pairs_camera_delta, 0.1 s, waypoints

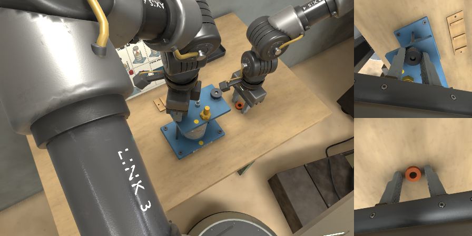R 211 -45 865, -3 49 87, -50 -76 41, 41. L 4 -18 651, -3 49 87, 12 -86 49, 28. Camera 739, 3 -49 -87

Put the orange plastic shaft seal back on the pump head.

R: position x=+0 y=+0 z=+0 | L: position x=+0 y=+0 z=+0 rotation rx=-0.1 ry=+1.7 rz=+3.0 grip=-10
